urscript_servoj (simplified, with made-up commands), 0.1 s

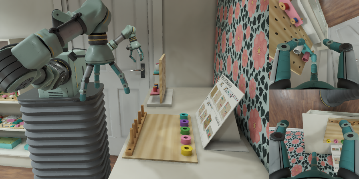R joints 144 78 -107 118 -128 156 103, 303 -411 351, 0 0 -100, 57 82 0, 142, tips 0 -82 147, 71 41 147, -71 41 147. L joints 89 83 -53 79 140 -142 44, 399 628 317, 27 -2 -96, -96 12 -27, 57, tips 0 37 147, 32 -19 146, -32 -19 147. Torso joints 397. Base. Camera 447 -1072 530, -6 96 -26, 100 4 -5
right: servoj([2.5160, 1.3542, -1.8694, 2.0524, -2.2388, 2.7173, 1.8007])
right: rq_move(0)
right: set_thumb([0.000, -0.082, 0.147])
right: set_index([0.071, 0.041, 0.147])
right: set_middle([-0.071, 0.041, 0.147])
left: servoj([1.5542, 1.4462, -0.9242, 1.3855, 2.4474, -2.4769, 0.7640])
left: rq_move(152)
left: set_thumb([0.000, 0.037, 0.147])
left: set_index([0.032, -0.019, 0.146])
left: set_middle([-0.032, -0.019, 0.147])
set_torso([0.397])
set_base([0.000, 0.000, 0.0000])

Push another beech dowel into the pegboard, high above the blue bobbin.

right: servoj([2.5038, 1.3426, -1.8573, 2.0539, -2.2275, 2.7092, 1.8182])
left: servoj([1.5472, 1.4420, -0.9210, 1.3663, 2.4363, -2.4686, 0.7432])
left: set_index([0.031, -0.019, 0.146])
left: set_middle([-0.031, -0.018, 0.147])
set_base([-0.002, -0.055, 0.0894])
